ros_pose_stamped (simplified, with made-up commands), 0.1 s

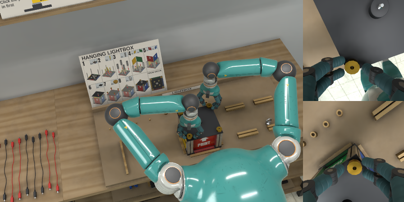R 469 -55 165, 1 -1 -100, -53 -85 0, 29, tips 0 -24 146, 12 22 146, -12 23 147. L 326 81 164, 1 0 -100, -42 -91 -1, 28, tips 0 23 145, 12 -22 146, -12 -22 146. Base. Camera -558 350 1549, 63 -8 -77, -22 -97 -8
right_pose: {position: {x: 0.4693, y: -0.0547, z: 0.1653}, orientation: {x: 0.960, y: -0.278, z: 0.004, w: 0.002}}
right_gripper: {position: 0.0291}
right_thumb: {thumb_x: 0.0000, thumb_y: -0.0239, thumb_z: 0.1459}
right_index: {index_x: 0.0115, index_y: 0.0220, index_z: 0.1464}
right_middle: {middle_x: -0.0115, middle_y: 0.0226, middle_z: 0.1465}
left_pose: {position: {x: 0.3262, y: 0.0807, z: 0.1635}, orientation: {x: -0.977, y: 0.214, z: -0.003, w: 0.003}}
left_gripper: {position: 0.0284}
left_thumb: {thumb_x: 0.0000, thumb_y: 0.0232, thumb_z: 0.1455}
left_index: {index_x: 0.0115, index_y: -0.0222, index_z: 0.1462}
left_middle: {middle_x: -0.0115, middle_y: -0.0225, middle_z: 0.1465}
base: {forward: 0.0000, left: 0.0000, turn_left: 0.000}

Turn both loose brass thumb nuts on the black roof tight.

right_pose: {position: {x: 0.4681, y: -0.0541, z: 0.1643}, orientation: {x: 0.999, y: -0.033, z: 0.004, w: 0.001}}
right_gripper: {position: 0.0293}
right_thumb: {thumb_x: 0.0000, thumb_y: -0.0240, thumb_z: 0.1458}
right_middle: {middle_x: -0.0115, middle_y: 0.0223, middle_z: 0.1465}
left_pose: {position: {x: 0.3272, y: 0.0810, z: 0.1635}, orientation: {x: -1.000, y: -0.029, z: -0.004, w: -0.001}}
left_gripper: {position: 0.0287}
left_thumb: {thumb_x: 0.0000, thumb_y: 0.0232, thumb_z: 0.1457}
left_index: {index_x: 0.0115, index_y: -0.0223, index_z: 0.1461}
left_middle: {middle_x: -0.0115, middle_y: -0.0227, middle_z: 0.1465}
base: {forward: 0.0000, left: -0.0001, turn_left: 0.000}
